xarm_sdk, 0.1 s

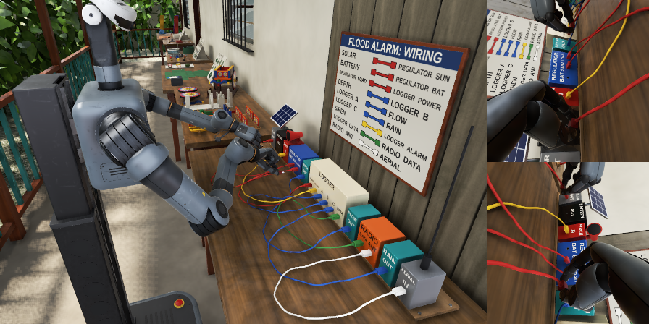R 599 83 895, 61 -30 -73, 60 78 18, 1, tips 14 35 123, 25 59 125, 6 45 64, -14 43 57. L 619 344 894, 65 20 -74, -48 86 -18, 1, tips 14 -34 123, 25 -59 126, 6 -45 63, -14 -43 57. Base. Camera 119 -926 1499, 28 85 -45, 95 -32 -1
right.set_servo_cartesian([599.3, 83.4, 895.1, 166.0, 40.8, 133.0])
right.set_gripper_position(6)
right.move_thumb(14.0, 34.8, 123.1)
right.move_index(24.6, 59.2, 125.1)
right.move_middle(5.6, 44.8, 63.6)
right.move_ring(-13.6, 43.2, 56.9)
left.set_servo_cartesian([618.8, 343.6, 894.5, -166.1, 40.7, -141.7])
left.set_gripper_position(9)
left.move_thumb(14.2, -34.4, 123.1)
left.move_index(24.5, -58.6, 125.8)
left.move_middle(5.6, -45.3, 63.4)
left.move_ring(-13.6, -43.2, 56.9)
base.move(0.0, 0.0, 0.0)

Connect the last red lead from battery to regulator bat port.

right.set_servo_cartesian([628.3, 124.2, 901.2, 165.8, 40.1, 140.6])
right.set_gripper_position(0)
right.move_thumb(19.7, 52.9, 117.1)
right.move_index(22.6, 41.5, 118.0)
right.move_middle(5.6, 44.9, 63.5)
right.move_ring(-13.5, 43.0, 57.0)
left.set_servo_cartesian([642.2, 343.7, 900.1, -166.1, 40.4, -148.8])
left.set_gripper_position(0)
left.move_thumb(19.7, -54.0, 116.4)
left.move_index(22.5, -38.5, 117.4)
left.move_middle(5.6, -44.8, 64.0)
left.move_ring(-13.5, -43.0, 57.1)
